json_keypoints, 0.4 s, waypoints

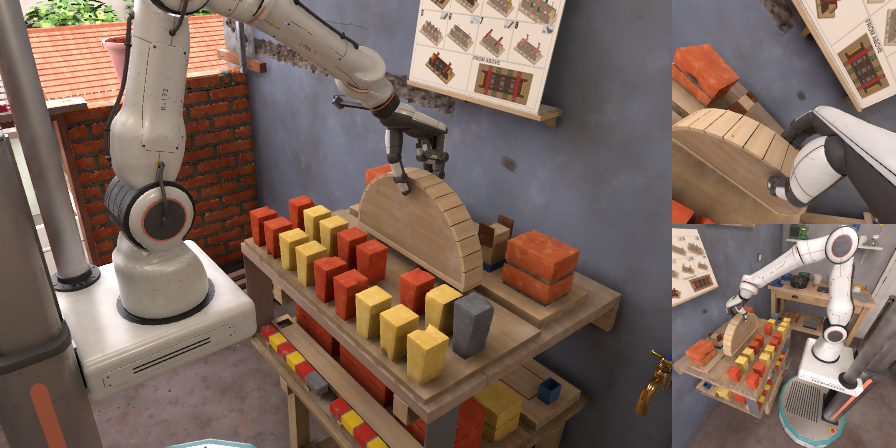R 650 -20 227, 0 -26 -96, 100 -1 0, 50, tips 22 31 176, 34 102 178, 9 102 177, -14 58 84, -30 58 75. Base. Camera -155 -823 709, 52 72 -46, 81 -58 -1
{"arm": {"points": [649.5, 11.2, 343.0, 614.7, -20.1, 227.2, 684.3, -20.5, 227.3], "thumb": [21.8, 31.3, 176.4], "index": [33.9, 102.2, 177.7], "middle": [8.6, 102.1, 177.4], "ring": [-13.6, 57.6, 83.5], "little": [-30.4, 58.0, 75.4]}, "base": [0.0, 0.0, 0.000]}

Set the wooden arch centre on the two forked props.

{"arm": {"points": [684.8, 8.2, 433.5, 658.3, -21.4, 317.0, 712.8, -21.7, 317.5], "thumb": [24.8, 68.3, 165.4], "index": [31.9, 83.2, 172.7], "middle": [8.7, 85.1, 171.4], "ring": [-14.7, 58.9, 79.7], "little": [-30.3, 58.7, 73.3]}, "base": [-0.1, -0.1, 0.000]}
